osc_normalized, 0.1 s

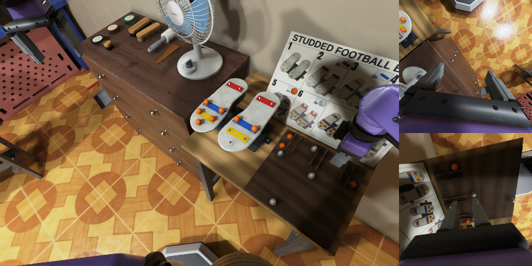R 334 -576 139, 0 1 -100, -69 72 0, 31. L 588 100 417, 0 0 -100, 0 100 0, 94. Base. Camera 111 -238 681, 56 5 -83, -10 -99 -13

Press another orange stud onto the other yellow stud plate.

[-0.053, -0.081, -0.067, 0.000, 0.000, 0.000, 0.34, 0.000, 0.000, 0.000, 0.000, 0.000, 0.000, -1.00, 0.000, 0.000, 0.000]
